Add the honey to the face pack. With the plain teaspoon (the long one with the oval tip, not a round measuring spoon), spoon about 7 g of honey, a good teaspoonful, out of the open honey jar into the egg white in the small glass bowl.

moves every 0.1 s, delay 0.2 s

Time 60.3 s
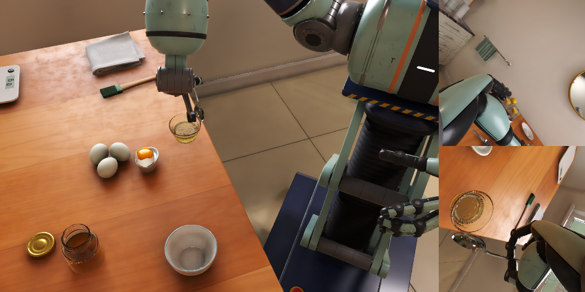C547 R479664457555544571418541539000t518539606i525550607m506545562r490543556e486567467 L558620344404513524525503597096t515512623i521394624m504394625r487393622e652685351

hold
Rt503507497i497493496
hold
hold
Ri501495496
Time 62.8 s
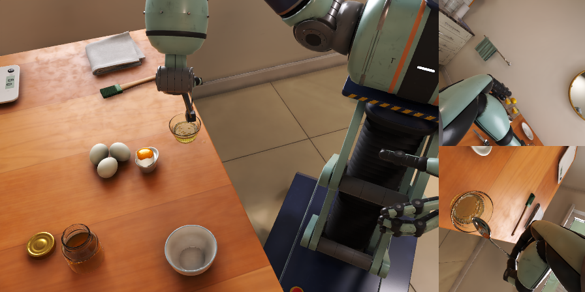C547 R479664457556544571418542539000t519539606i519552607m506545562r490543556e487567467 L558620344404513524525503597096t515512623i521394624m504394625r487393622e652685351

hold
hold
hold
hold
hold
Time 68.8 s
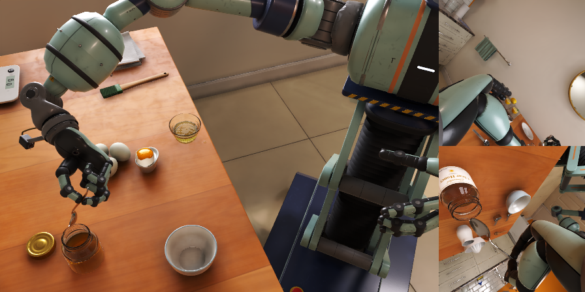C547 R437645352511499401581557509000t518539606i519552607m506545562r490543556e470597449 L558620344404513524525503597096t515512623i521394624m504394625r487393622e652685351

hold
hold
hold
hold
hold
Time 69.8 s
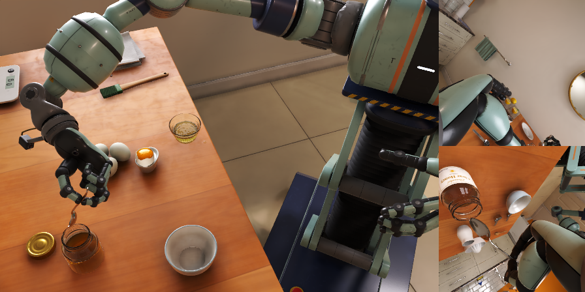C547 R437646352511499401581557509000t518539606i519552607m506545562r490543556e470598449 L558620344404513524525503597096t515512623i521394624m504394625r487393622e652685351

hold
hold
R502498501500502500500
R502499500500505500500
R502500498500509500500
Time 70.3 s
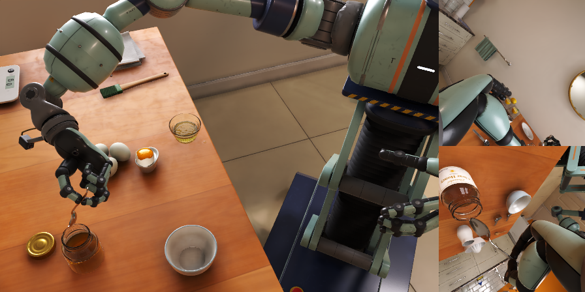C547 R437646352511499401581557509000t518539606i519552607m506545562r490543556e470598449 L558620344404513524525503597096t515512623i521394624m504394625r487393622e652685351

R501500496500513499500
R501500494500518498500
R502500493500521498500
R502501494500519499500e501496502
R501500495500516499500
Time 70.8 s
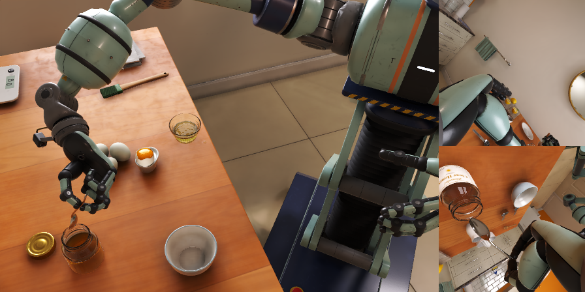C547 R436646349492498400582556492000t518539606i519552607m506545562r490543556e471595456 L558620344404513524525503597096t515512623i521394624m504394625r487393622e652685351

R501500497500511499500
R501500499500507500500
hold
hold
hold
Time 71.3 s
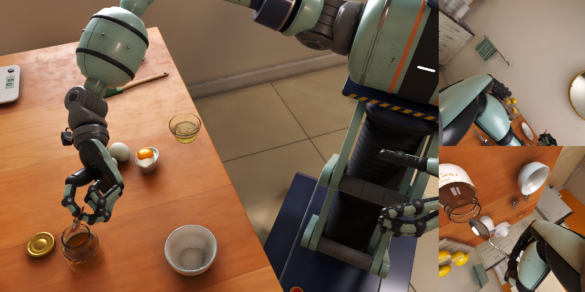C547 R435647346467498406579555471000t518539606i519552607m506545562r490543556e471594462 L558620344404513524525503597096t515512623i521394624m504394625r487393622e652685351

hold
hold
R501497502t501507496
hold
hold
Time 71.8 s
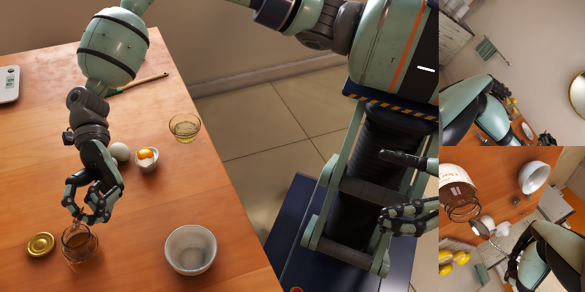C547 R435647345466498406578555471000t518539606i519552607m506545562r490543556e471594462 L558620344404513524525503597096t515512623i521394624m504394625r487393622e652685351

hold
hold
hold
hold
R500500503500500499500
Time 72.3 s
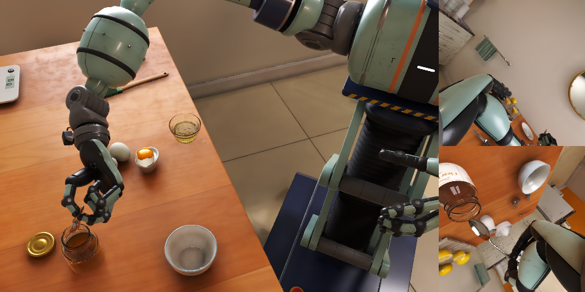C547 R436647345466498406578555471000t518539606i519552607m506545562r490543556e471593462 L558620344404513524525503597096t515512623i521394624m504394625r487393622e652685351

R499503504500500497500
R497508505499500494500
R495512506499500493500
R494518507498500493500
R495522506497500493500
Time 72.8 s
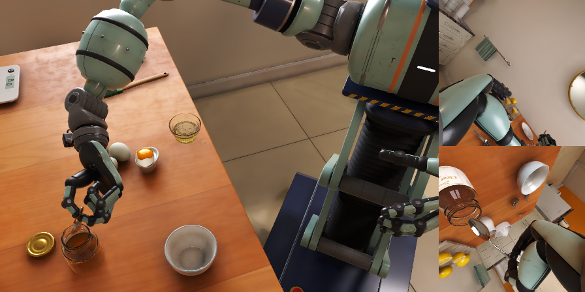C547 R435649346466499406581551471000t518539606i519552607m506545562r490543556e471595461 L558620344404513524525503597096t515512623i521394624m504394625r487393622e652685351

R495523506496500494500
R496521505497501495500
R497520505498501496500
R498518505498500497500
R499514504500500501500
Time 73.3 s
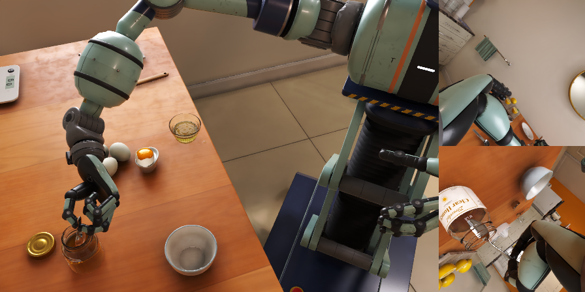C547 R432661348466499406586539469000t518539606i519552607m506545562r490543556e468605459 L558620344404514524525503597096t515512623i521394624m504394625r487393622e652685351

R500509502503500506500
R502505501505500509500
R503503501506500510500
R503501501505500509500
R502500501504500507500
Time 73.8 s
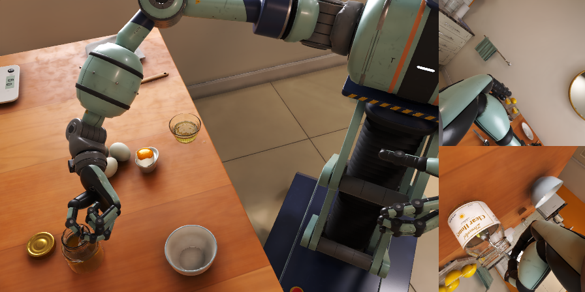C547 R431669348467499406585544470000t518539606i519552607m506545562r490543556e468608457 L558620344404513524525503597096t515512623i521394624m504394625r487393622e652685351

R501499501
R501499501
R501499502500501501500
hold
R501498502501500501500
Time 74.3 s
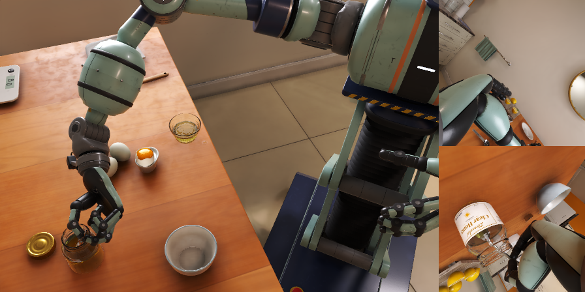C547 R432670348467501406580554473000t518539606i519552607m506545562r490543556e468606456 L558620344404513524525503597096t515512623i521394624m504394625r487393622e652685351

hold
hold
R503498502501500503500
R511493497507500513500
R520487492512500524500e508470484
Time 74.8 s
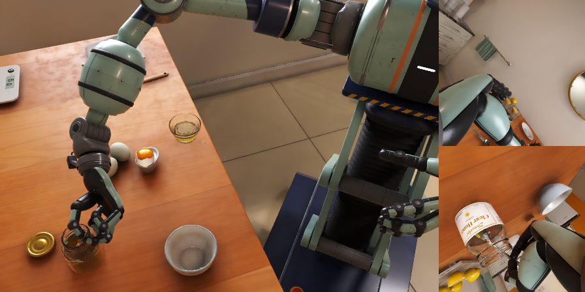C547 R432670348466502406579555473000t518539606i519552607m506545562r490543556e468605457 L558620344404513524525503597096t515512623i521394624m504394625r487393622e652685351

R524486489515500530500e510466478
R522493491517500531500
R517499493517500531500
R513505496517501531500
R509508498517501532500
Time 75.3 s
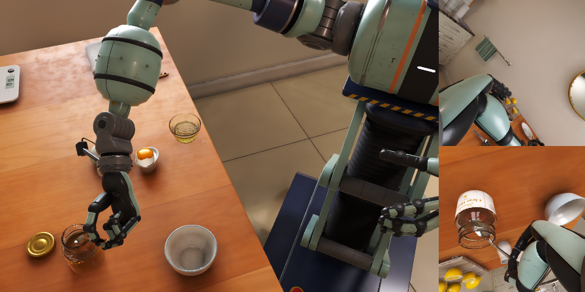C547 R441666343465507407549586488000t518539606i519552607m506545562r490543556e472592454 L558620344404513524525503597096t515512623i521394624m504394625r487393622e652685351

R505509500516501531500
R501508501514500527500
R498507503512500521500e510498462
R498504503508501515500e506503472
R499502503505501509500t502506497e503506479
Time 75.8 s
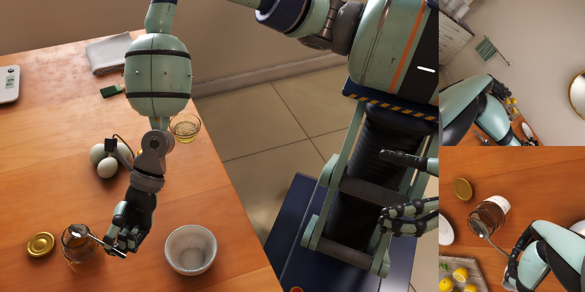C547 R444670341459512409495599515000t518539606i519552607m506545562r490543556e477583440 L558620344404513524525503597096t515512623i521394624m504394625r487393622e652685351

hold
hold
hold
R500499503500500501500
hold
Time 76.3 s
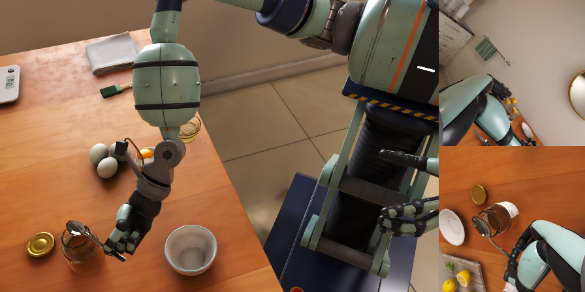C547 R443672342457513411480595524000t519539606i519552607m506545562r490543556e478583436 L558620344404513524525503597096t515512623i521394624m504394625r487393622e652685351

R500499502
hold
hold
hold
hold
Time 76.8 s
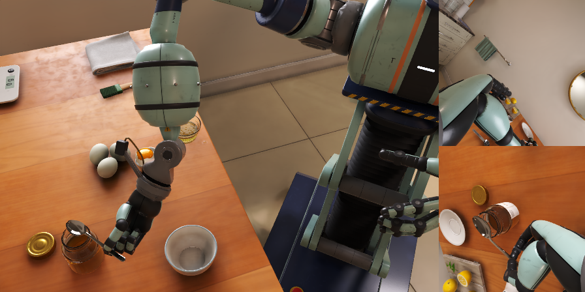C547 R443672342457513411480595524000t519539606i519552607m506545562r490543556e478584436 L558620344404513524525503597096t515512623i521394624m504394625r487393622e652685351

hold
hold
hold
R500500502
hold
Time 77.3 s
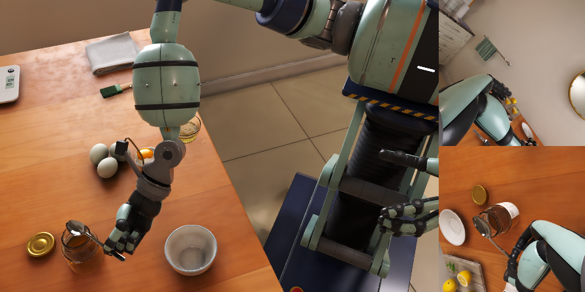C547 R443672342457513411480595524000t519539606i519552607m506545562r490543556e478584436 L558620344404513524525503597096t515512623i521394624m504394625r487393622e652685351

hold
R500499502
hold
hold
hold
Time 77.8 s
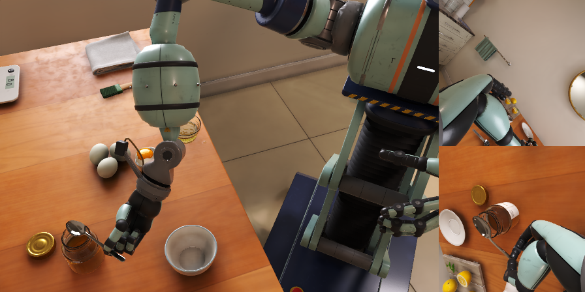C547 R443672342457513411480595524000t519539606i519552607m506545562r490543556e478584436 L558620344404513524525503597096t515512623i521394624m504394625r487393622e652685351

hold
hold
hold
hold
hold
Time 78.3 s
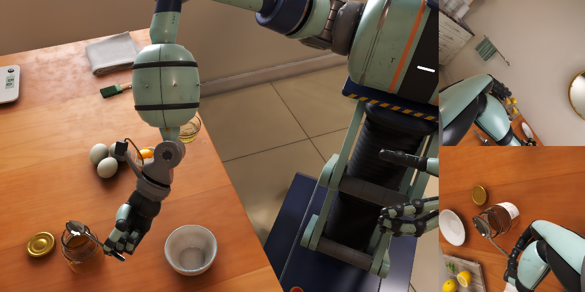C547 R443672342457513411480595524000t519539606i519552607m506545562r490543556e478584436 L558620344404513524525503597096t515512623i521394624m504394625r487393622e652685351

hold
hold
hold
hold
hold
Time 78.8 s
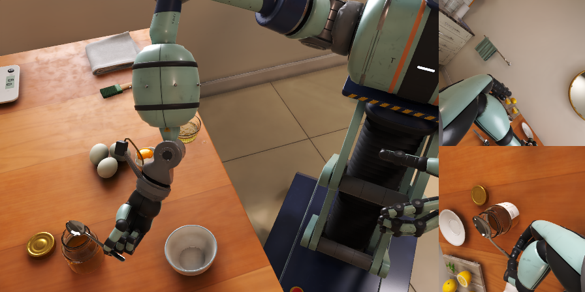C547 R443672342457513411480595524000t519539606i519552607m506545562r490543556e478584436 L558620344404513524525503597096t515512623i521394624m504394625r487393622e652685351

R501496502499500498500
R501493502497500495500
R501488501495500490500
R501484501492499486500
R502478501489499481500
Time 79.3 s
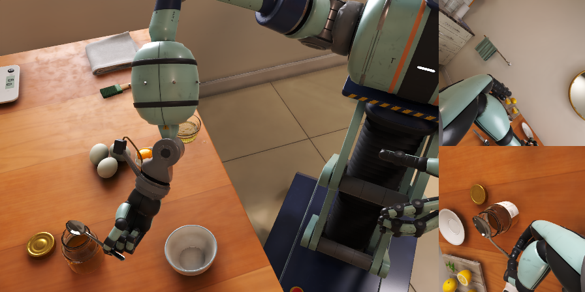C547 R443671342458513410483596522000t519539606i519552607m506545562r490543556e478583438 L558620344404513524525503597096t515512623i521394624m504394625r487393622e652685351

R501474502487499477500
R498473503486499475500
R496474504486499474500
R493476505486499473500
R492477506486500473500
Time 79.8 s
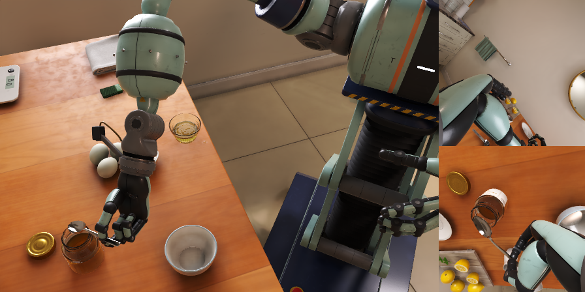C547 R444660342463509408519598502000t519539606i519552607m506545562r490543556e477580449 L558620344404513525525504597096t515512623i521394624m504394625r487393622e652685351

R490479508486500474500
R488481509486500475500
R488485509488500479500e493515493
R490489508491500483500
R494492505494499489500
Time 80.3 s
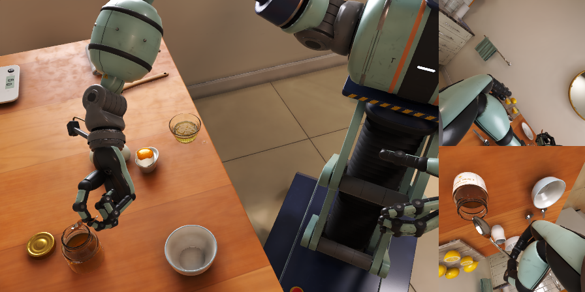C547 R439648344466503406563575479000t519539606i519552607m506545562r490543556e476581456 L558620344404513524525503597096t515512623i521394624m504394625r487393622e652685351

R497494503496499494500
R499497503498500497500
hold
hold
hold
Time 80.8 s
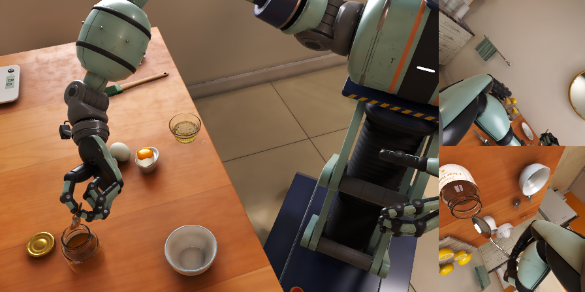C547 R435645346467500406576559473000t519539606i519552607m506545562r490543556e475585457 L558620344404513524525503597096t515512623i521394624m504394625r487393622e652685351

hold
Rt500506497
R502498501
hold
hold
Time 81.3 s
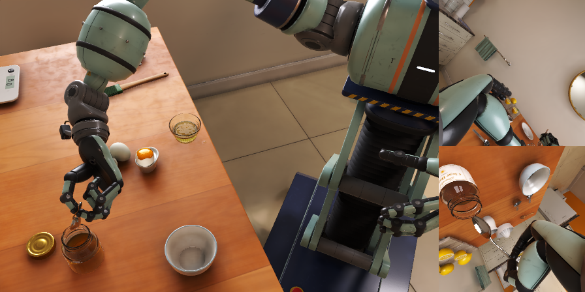C547 R435645346466500406576559473000t519539606i519552607m506545562r490543556e475585457 L558620344404513524525503597096t515512623i521394624m504394625r487393622e652685351

hold
hold
hold
hold
hold
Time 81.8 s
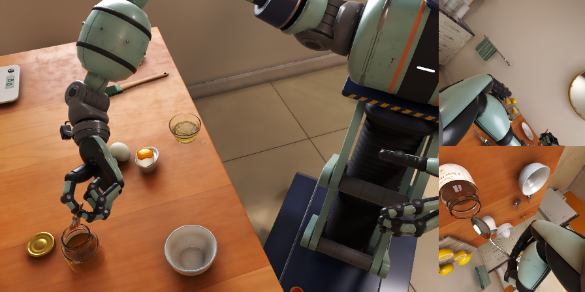C547 R436645346466500406576559473000t518539606i519552607m506545562r490543556e475585457 L558620344404513524525503597096t515512623i521394624m504394625r487393622e652685351

hold
hold
hold
hold
hold
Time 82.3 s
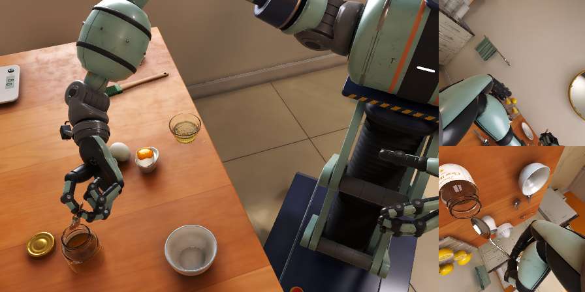C547 R436645346466500406576559473000t518539606i519552607m506545562r490543556e475585457 L558620344404513524525503597096t515512623i521394624m504394625r487393622e652685351

hold
hold
hold
hold
hold
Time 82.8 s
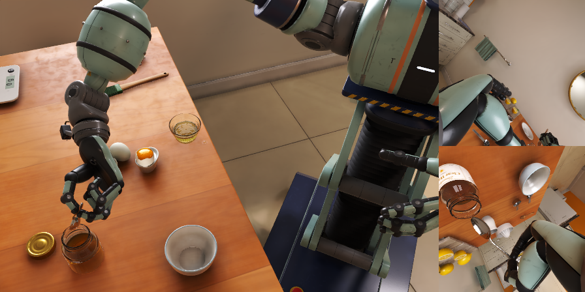C547 R436645346466500406576559473000t518539606i519552607m506545562r490543556e475585457 L558620344404513524525503597096t515512623i521394624m504394625r487393622e652685351

hold
hold
R500500503499500499500
R499503504498500497500
R497508506497499494500
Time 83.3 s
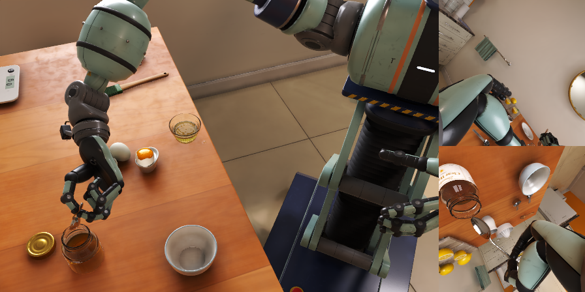C547 R436645346466500406576559473000t518539606i519552607m506545562r490543556e475585457 L558620344404513524525503597096t515512623i521394624m504394625r487393622e652685351

R495513506496498492500
R494519506495499492500
R495523506495500492500
R495523506496501493500
R496521506497500495500
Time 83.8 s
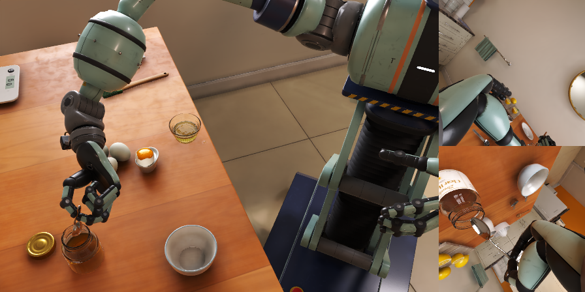C547 R434651347468498405583549471000t518539606i519552607m506545562r490543556e472593456 L558620344404513524525503597096t515512623i521394624m504394625r487393622e652685351

R496520505498500496500
R497519504
R499515503500500501500
R501510502502500504500
R502506502504501508500
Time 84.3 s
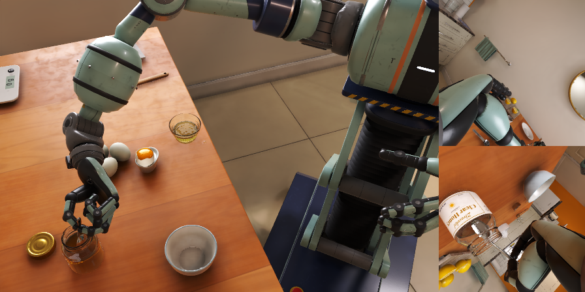C547 R431664349468496405587539469000t518539606i519552607m506545562r490543556e469603454 L558620344404513524525503597096t515512623i521394624m504394625r487393622e652685351

R503504501506501510500e502495483
R502502501505500509500
R502500500504500507500
R501499502502500505500
R501498502
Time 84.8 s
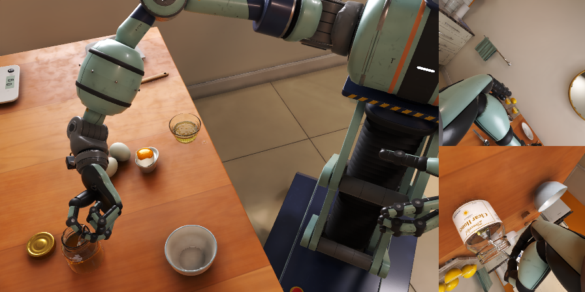C547 R431668348468498405581552472000t518539606i519552607m506545562r490543556e469602452 L558620344404513524525503597096t515512623i521394624m504394625r487393622e652685350

R501499502501500501500
hold
R501499502
hold
R501499502500500501500
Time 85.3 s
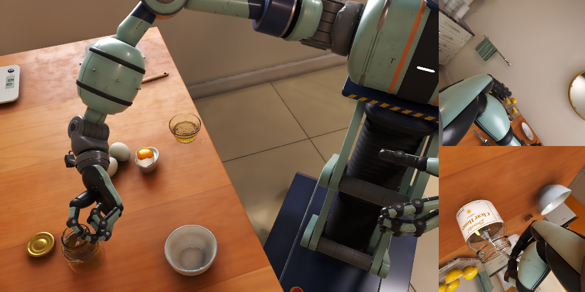C547 R432668348468499405578556473000t518539606i519552607m506545562r490543556e469601452 L558620344404513524525503597096t515512623i521394624m504394625r487393622e652685350

R503498501501500503500
R511492496507500513500
R520486492513500523500
R524485490515500530500
R523492491516500532500
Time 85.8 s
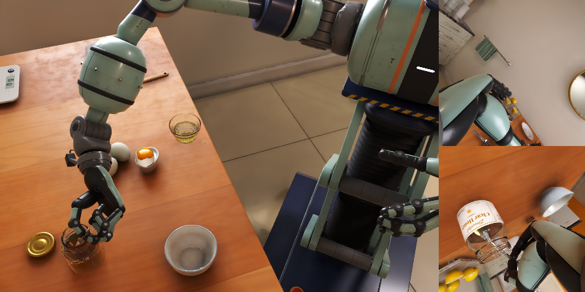C547 R433668347468500405574563476000t518539606i519552607m506545562r490543556e470598453 L557620344404514524525503597096t515512623i521394624m504394625r487393622e652685350

R518500493517501532500
R513505495517501531500
R508508498517501531500
R505510500517500531500e503502468
R501509502515501527500e503503467
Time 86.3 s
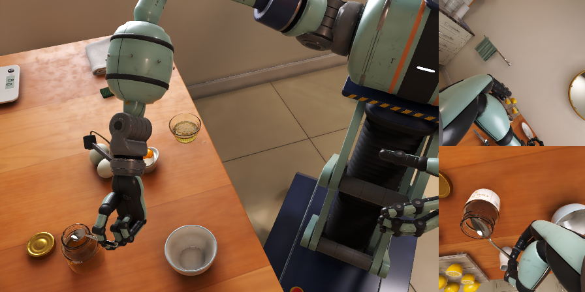C547 R443666342465509407526596499000t518539606i519552607m506545562r490543556e474587451 L558620344404513524525503597096t515512623i521394624m504394625r487393622e652685350

R498507503512501523500e505502466
R498504503508500516500e506500470
R499502503505500509500e506500476
R499500503502501504500
hold
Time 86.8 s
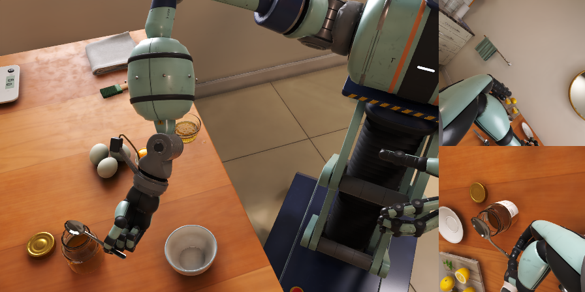C547 R444671342460514409482596523000t518539606i519552607m506545562r490543556e476586442 L558620344404513524525503597096t515512623i521394624m504394625r487393622e652685351

hold
hold
R501499502
hold
hold
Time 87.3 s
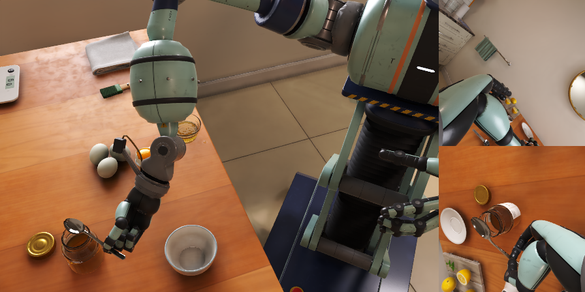C547 R443671342459514410478594525000t518539606i519552607m506545562r490543556e476586441 L558620344404513524525503597096t515512623i521394624m504394625r487393622e652685350

hold
hold
hold
hold
hold
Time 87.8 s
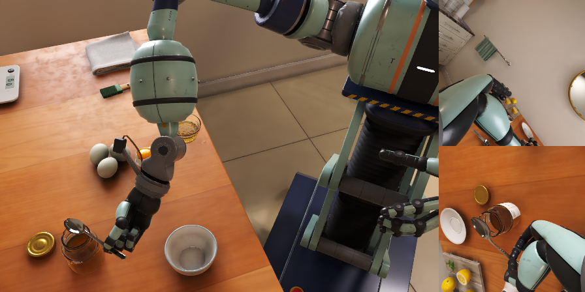C547 R443671342459514410479595525000t518539606i519552607m506545562r490543556e476586441 L558620344404513524525503597096t515512623i521394624m504394625r487393622e652685350

hold
R500499502
hold
hold
hold
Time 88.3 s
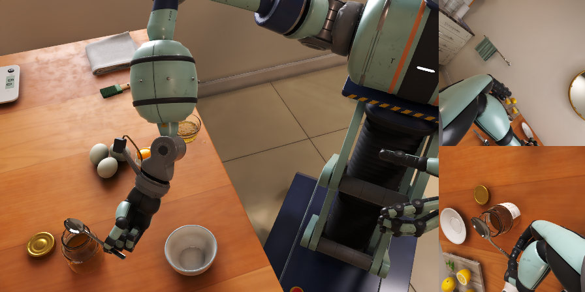C547 R443671342459514410479595525000t518539606i519552607m506545562r490543556e476586441 L558620344404513524525503597096t515512623i521394624m504394625r487393622e652685351

R500499502
hold
hold
hold
hold
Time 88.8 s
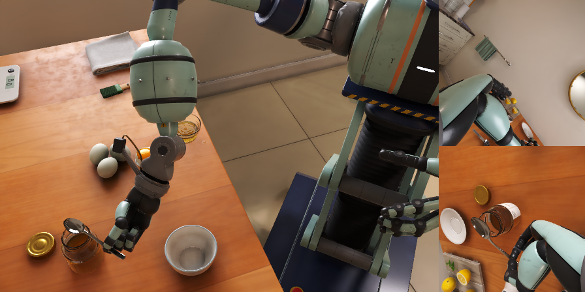C547 R443671342459514410479595525000t518539606i519552607m506545562r490543556e476586441 L558620344404513524525503597096t515512623i521394624m504394625r487393622e652685350

hold
hold
hold
hold
hold
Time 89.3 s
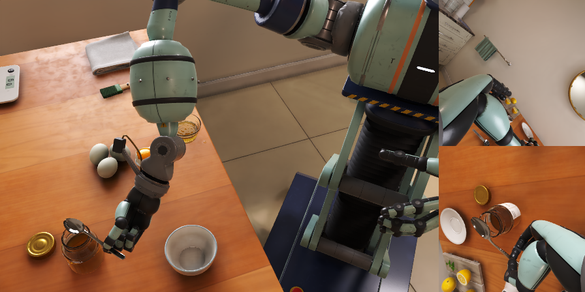C547 R443671342459514410479595525000t518539606i519552607m506545562r490543556e476586441 L558620344404513524525503597096t515512623i521394624m504394625r487393622e652685350

hold
hold
R501497502499500498500
R501494502497500495500
R501489501495500490500
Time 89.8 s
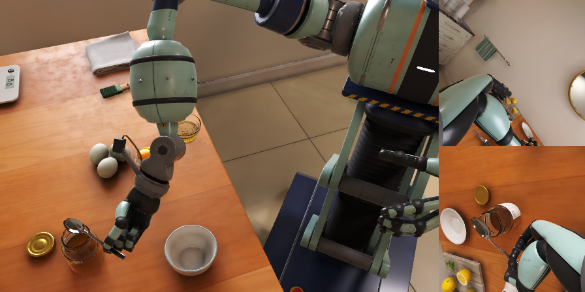C547 R443671342459514410479595525000t518539606i519552607m506545562r490543556e476586441 L558620344404513524525503597096t515512623i521394624m504394625r487393622e652685350

R501484501492500485500
R502479501489500480500
R501476502487500475500
R499474502486499473500
R496474503486499473500
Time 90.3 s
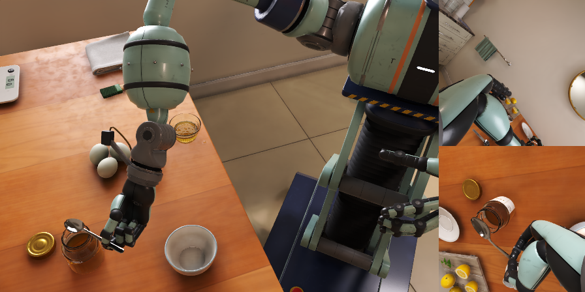C547 R444665342462512408500599513000t518539606i519552607m506545562r490543556e476583447 L558620344404513524525503597096t515512623i521394624m504394625r487393622e652685351

R494474505485500472500e508490485
R492476506485500472500e498504494
R490480508486500472500
R488482509487499474500
R488485509488499478500
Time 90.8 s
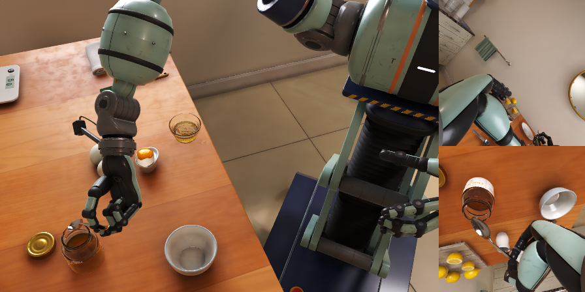C547 R441651343467505406549586488000t518539606i519552607m506545562r490543556e480576449 L558620344404513524525503597096t515512623i521394624m504394625r487393622e652685351

R490488507490500482500
R493492506493500488500
R496495504496500493500
R499497503498500497500
hold
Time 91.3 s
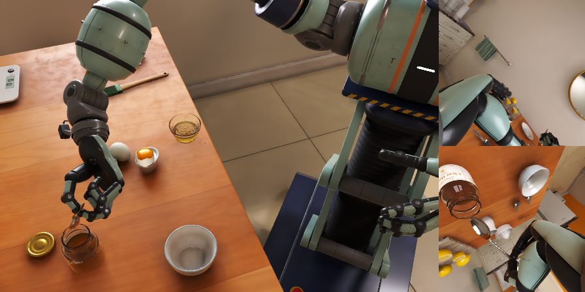C547 R436645346468500405577558474000t518539606i519552607m506545562r490543556e476582454 L558620344404513524525503597096t515512623i521394624m504394625r487393622e652685351

hold
hold
hold
hold
R502498501
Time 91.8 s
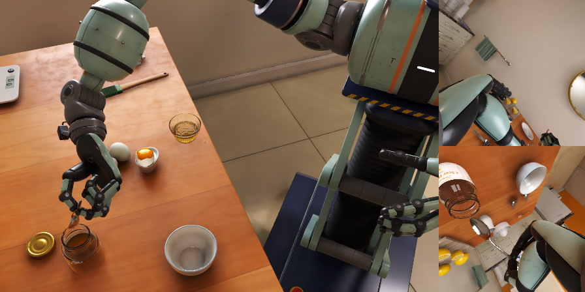C547 R435644346468499405579556473000t518539606i519552607m506545562r490543556e476583454 L558620344404513524525503597096t515512623i521394624m504394625r487393622e652685351

hold
hold
hold
hold
hold
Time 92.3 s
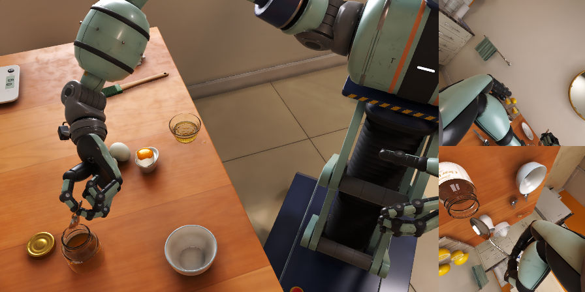C547 R435644346468499405579556473000t518539606i519552607m506545562r490543556e476583454 L558620344404513524525503597096t515512623i521394624m504394625r487393622e652685351

hold
hold
hold
hold
hold
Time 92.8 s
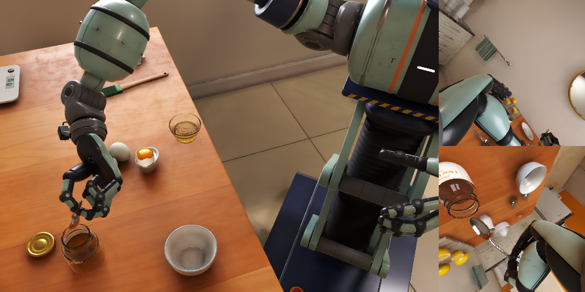C547 R435644346468499405579556473000t518539606i519552607m506545562r490543556e476583454 L558620344404513524525503597096t515512623i521394624m504394625r487393622e652685351

hold
hold
hold
hold
hold
